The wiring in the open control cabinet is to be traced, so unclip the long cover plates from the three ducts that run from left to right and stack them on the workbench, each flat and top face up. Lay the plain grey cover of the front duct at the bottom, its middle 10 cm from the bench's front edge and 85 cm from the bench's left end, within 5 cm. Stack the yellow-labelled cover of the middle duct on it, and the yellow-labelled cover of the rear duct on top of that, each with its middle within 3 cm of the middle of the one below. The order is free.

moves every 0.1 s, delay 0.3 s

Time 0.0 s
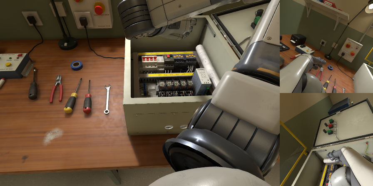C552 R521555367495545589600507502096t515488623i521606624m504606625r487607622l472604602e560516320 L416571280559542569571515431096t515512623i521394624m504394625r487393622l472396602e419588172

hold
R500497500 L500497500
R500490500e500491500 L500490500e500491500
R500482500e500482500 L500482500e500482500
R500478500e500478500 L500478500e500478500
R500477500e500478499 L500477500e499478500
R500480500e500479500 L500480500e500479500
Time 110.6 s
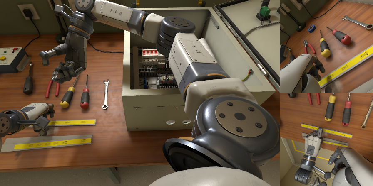C552 R436572323451500413500600500029t516517607i516577608m506544574r490540566l479539560e520553335 L415628312500600500505500400021t516478606i517428608m506456574r490460566l479461560e421593224

L500503476500498499500
L500503481500498499500
L500502488
L500501493
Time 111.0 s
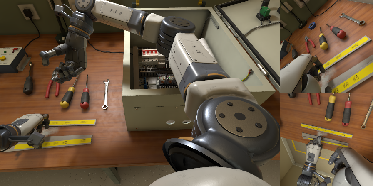C552 R436572323451500413500600500029t516517607i516577608m506544574r490540566l479539560e520553335 L415627301500600500508500400021t516478606i517428608m506456574r490460566l479461560e420596213

hold
hold
hold
L501501501498500500500
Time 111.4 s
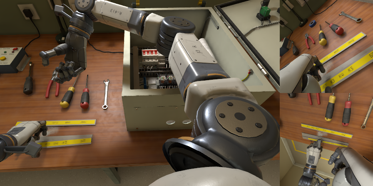C552 R436572323451500413500600500029t516517607i516577608m506544574r490540566l479539560e520553335 L415628296500600500509500400021t516478606i517428608m506456574r490460566l479461560e420597207

L501503501497500500500i500501500
L501505501494500500500
L501506501492500499500t500499500
L501507501492500499500
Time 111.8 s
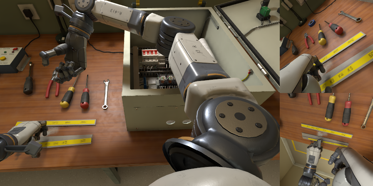C552 R436572323451500413500600500029t516517607i516577608m506544574r490540566l479539560e520553335 L416628296500600498509498400021t516478606i517428608m506456574r490460566l479461560e420597207

L501508501492500500500
L501508501494500500500
L501506501497500500500
L500506500
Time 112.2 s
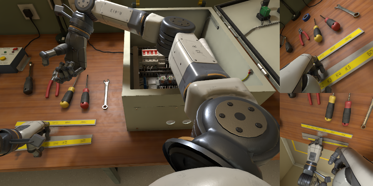C552 R436572323451500413500600500029t516517607i516577608m506544574r490540566l479539560e520553335 L416631296502599487509487401020t516478606i517428608m506456574r490460566l479461560e420596212

L500505500
L500506499
hold
hold
